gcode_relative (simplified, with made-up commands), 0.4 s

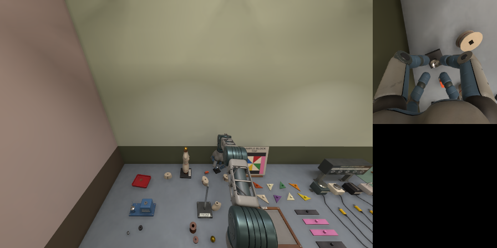R 754 13 69, 0 0 -100, -80 60 0, 38, tips 0 -29 157, 28 0 157, 0 29 158, -29 0 157. Base. Camera 29 175 868, 85 11 -51, 13 -99 0

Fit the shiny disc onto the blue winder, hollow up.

G91 G1 X-0.3 Y1.6 Z-23.7 A0.0 B0.0 C0.0 S34.8
M100 (thumb) 0.0 1.1 0.0
M100 (index) -2.1 0.0 -0.1
M100 (middle) 0.0 -1.5 -0.5
M100 (ring) 1.0 0.0 -0.5
